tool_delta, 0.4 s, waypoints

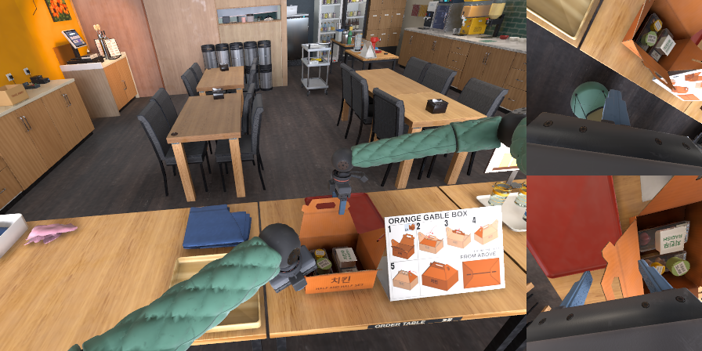R 260 723 864, -1 100 -1, 7 -1 -100, 82. L 53 617 430, 23 95 23, 89 -30 36, 0. Base. Camera 930, -3 55 84, 100 6 0

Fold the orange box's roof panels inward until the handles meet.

R502502504500501502500 L496575631487502520500 B500500500
